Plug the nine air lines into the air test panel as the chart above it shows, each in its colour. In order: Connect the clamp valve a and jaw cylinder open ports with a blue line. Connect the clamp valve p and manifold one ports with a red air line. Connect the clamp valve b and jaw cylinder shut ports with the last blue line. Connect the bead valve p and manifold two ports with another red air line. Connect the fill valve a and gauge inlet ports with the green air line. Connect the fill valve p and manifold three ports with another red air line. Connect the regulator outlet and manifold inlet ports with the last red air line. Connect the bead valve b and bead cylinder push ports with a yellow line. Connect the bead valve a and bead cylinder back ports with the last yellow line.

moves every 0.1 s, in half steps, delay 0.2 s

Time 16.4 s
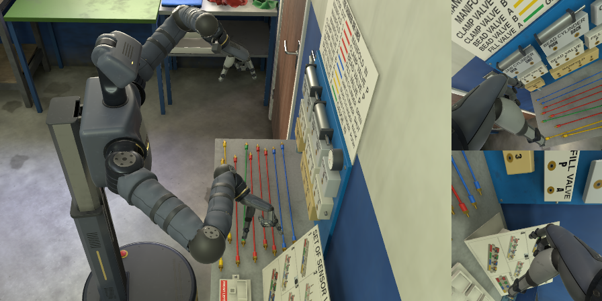C543 R534794466511571430599500515072t515488623i515605624m506544574r490540567l478539560e492742418 L513722577500600500401500485072t515512623i515395624m506456575r490460566l478461560e462702644

R522530520500502500500t500512501i500484498 L535576530511502500500t500488501i500516498
R528534525502504501500t500513499i500486493 L541590535515504500500t500487499i500514493
R530536526t500512494i501486483 L545598537519504502500t500488494i501514483
R530536526503504499500t500513486i501489485 L545598537523504501500t500487486i501511485e512536503
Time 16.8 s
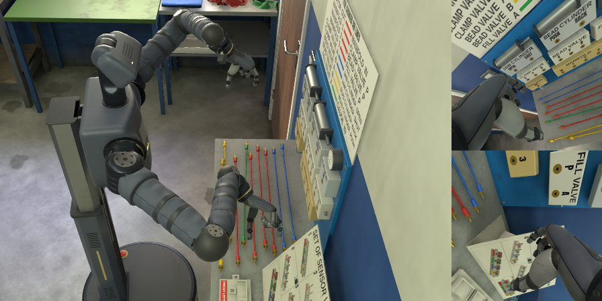C543 R538799470509571430599500513051t515500624i515587622m506544574r490540567l478539560e496745423 L520736583499600507401500487051t515500624i516413622m506456575r490460566l478461560e463710647

R529536523503504499500t501512484i501490490 L544598534526504500500t501488484i501510490e513532501
R527534523503504499500t501511488i501491497 L542598533524506500500t501489488i501509497e514534497
R525534524t501513494i501489500 L543598536523506501500t501487494i501511500e514536497
R523534523502502501500i501495500 L544598539522504501500i501505500e515536496
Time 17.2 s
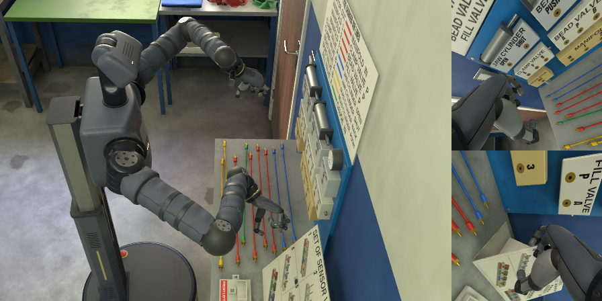C543 R544807475507572431599500510028t516516608i517573608m506544574r490540567l478539560e500749430 L529757591499597524401501490028t516485608i517427608m506456575r490460566l478461560e466718648

R523534523502504501500t501510499i500495500 L543598536522504501500t501490499i500505500
R525532524t500501499i500496498r500500499l501500499 L543598536520504500500t500499499i500504498m500500499r500500499
R525534522503502499500t500496500i500497500 L543600536520504500500t500504500i500503500r500499500
R525534522503504499500t500499500i500499500 L543598536520504500500t500501500i500501500e520536485
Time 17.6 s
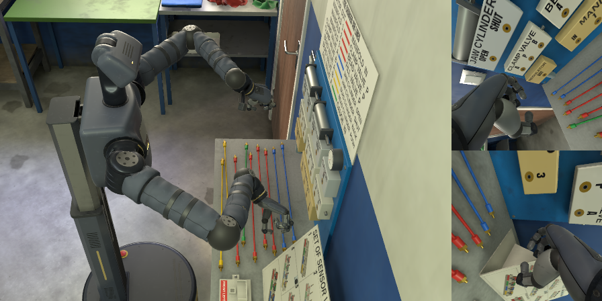C543 R549814480505572431600500508013t517527606i517566607m506544574r490540566l478539560e503753437 L538778600498592539400501493013t517473606i517434607m506456575r490460566l478461560e469726646

R525534522t501502500e512514533 L543598536520504500500t501498500
R525534522502502501500 L545596537518504499500
R527534523503502499500t500502499i500498499 L545598537517502501500t500498499i500502499
R525536524t500508497i501491496m500500498r500501498l500500498 L545600537515502500500t500492497i501509496m500500498r500500498l501500498
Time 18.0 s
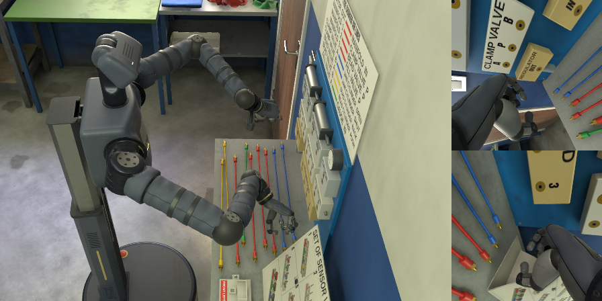C543 R555822485503573432600500505013t518527606i518565608m506544574r490540566l479539559e505757444 L548799608499585552400501496013t518473606i518435607m506456574r490459566l478461560e474734642

R526536524501502498500t500502500i500500501m500500501r500501500l500500501 L546598535515504500500t500498500i500500501m500500501r500501500l501500500
R528538525500502500500t500504499i500497499m500500499r500501500l500500499 L543598536513504499500t500496499i500503499m500500499r500500499l500500499
R526540524502502501500t500498502i499505502m500500502r500500502l500500501 L541596535512502498500t500502502i499495502m500500502r500500501l500500501e522552459
R525536524 L540592533512502498500e522550453
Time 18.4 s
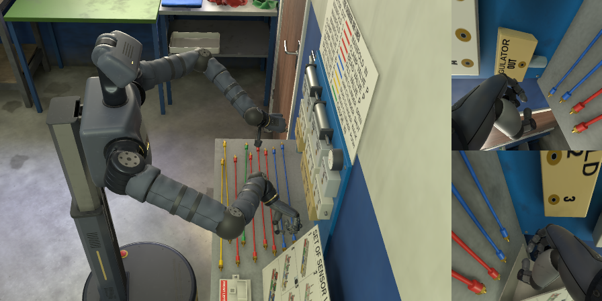C543 R560830490502574432600500503007t518531605i518562607m506544574r490541565l479539559e506762453 L557820616498579561400499498007t518469605i518438607m506456574r490460565l479461559e479746635

R520530519m500500501 L533572525510502498500
R514522513501502498500 L523550517505502498500
R508510508 L512524507
hold
